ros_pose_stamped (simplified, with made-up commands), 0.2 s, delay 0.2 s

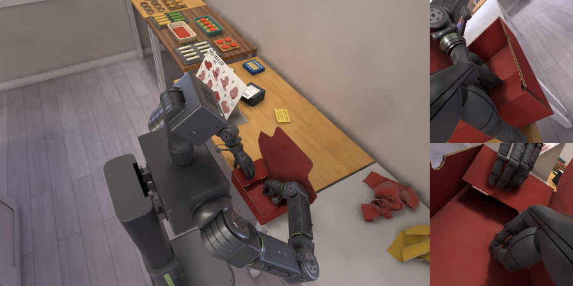R 414 1 834, -20 9 -97, 11 99 7, 0, tips 12 35 101, 19 41 105, 3 38 103, -10 39 100, -23 44 92. L 356 125 879, 2 -9 -100, -21 97 -9, 78, tips 13 5 105, 18 -84 105, 4 -87 105, -10 -85 102, -23 -84 88. Base. Camera -66 -405 1884, 30 57 -77, 89 -46 1
right_pose: {position: {x: 0.4139, y: 0.0007, z: 0.8344}, orientation: {x: -0.049, y: -0.992, z: -0.042, w: 0.105}}
right_gripper: {position: 0.0000}
right_thumb: {thumb_x: 0.0120, thumb_y: 0.0354, thumb_z: 0.1013}
right_index: {index_x: 0.0188, index_y: 0.0411, index_z: 0.1048}
right_middle: {middle_x: 0.0028, middle_y: 0.0383, middle_z: 0.1026}
right_ring: {ring_x: -0.0098, ring_y: 0.0388, ring_z: 0.0998}
right_little: {little_x: -0.0228, little_y: 0.0440, little_z: 0.0919}
left_pose: {position: {x: 0.3563, y: 0.1246, z: 0.8787}, orientation: {x: -0.107, y: 0.993, z: -0.044, w: 0.005}}
left_gripper: {position: 0.0781}
left_thumb: {thumb_x: 0.0129, thumb_y: 0.0051, thumb_z: 0.1045}
left_index: {index_x: 0.0182, index_y: -0.0844, index_z: 0.1049}
left_middle: {middle_x: 0.0039, middle_y: -0.0868, middle_z: 0.1046}
left_ring: {ring_x: -0.0100, ring_y: -0.0849, ring_z: 0.1017}
left_little: {little_x: -0.0233, little_y: -0.0837, little_z: 0.0880}
base: {forward: 0.0000, left: 0.0000, turn_left: 0.000}

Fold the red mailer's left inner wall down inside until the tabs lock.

right_pose: {position: {x: 0.4120, y: -0.0027, z: 0.8245}, orientation: {x: -0.050, y: -0.992, z: -0.039, w: 0.113}}
right_gripper: {position: 0.0004}
right_thumb: {thumb_x: 0.0121, thumb_y: 0.0354, thumb_z: 0.1017}
right_index: {index_x: 0.0183, index_y: 0.0390, index_z: 0.1039}
right_middle: {middle_x: 0.0019, middle_y: 0.0426, middle_z: 0.1058}
right_ring: {ring_x: -0.0108, ring_y: 0.0425, ring_z: 0.1020}
right_little: {little_x: -0.0228, little_y: 0.0441, little_z: 0.0919}
left_pose: {position: {x: 0.3826, y: 0.1207, z: 0.8673}, orientation: {x: -0.040, y: 0.998, z: -0.045, w: 0.004}}
left_gripper: {position: 0.0628}
left_thumb: {thumb_x: 0.0128, thumb_y: -0.0099, thumb_z: 0.1046}
left_index: {index_x: 0.0172, index_y: -0.0824, index_z: 0.1059}
left_middle: {middle_x: 0.0030, middle_y: -0.0856, middle_z: 0.1055}
left_ring: {ring_x: -0.0103, ring_y: -0.0843, ring_z: 0.1018}
left_little: {little_x: -0.0233, little_y: -0.0726, little_z: 0.0919}
base: {forward: 0.0001, left: 0.0000, turn_left: 0.000}
